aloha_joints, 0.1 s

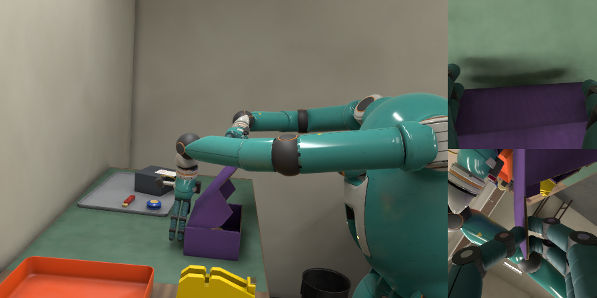R joints 52 67 -41 105 -46 44 -13, 471 -93 230, 12 94 -33, -80 -11 -60, 0, tips 0 -4 144, 12 10 146, -12 10 144. L joints 89 14 -67 38 -98 77 -55, 601 -12 50, 4 -14 -99, -9 -99 14, 126, tips 0 75 145, 12 -74 147, -12 -74 147. Torso joints 475. Base. Camera 498 1186 548, 0 -97 -22, -100 -2 8
[1.547, 0.243, -1.177, 0.663, -1.702, 1.339, -0.963, 1.00, 0.000, 0.075, 0.145, 0.012, -0.074, 0.147, -0.012, -0.074, 0.147, 0.909, 1.165, -0.716, 1.832, -0.800, 0.771, -0.219, 0.00, 0.000, -0.004, 0.144, 0.012, 0.010, 0.146, -0.012, 0.010, 0.144, 0.475, 0.000, 0.000, 0.000]

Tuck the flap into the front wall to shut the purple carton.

[1.544, 0.250, -1.178, 0.681, -1.701, 1.342, -0.979, 1.00, 0.000, 0.075, 0.146, 0.012, -0.074, 0.147, -0.012, -0.073, 0.147, 0.892, 1.171, -0.702, 1.859, -0.836, 0.755, -0.279, 0.00, 0.000, 0.016, 0.131, 0.012, -0.010, 0.136, -0.012, -0.003, 0.138, 0.475, 0.000, 0.000, 0.000]
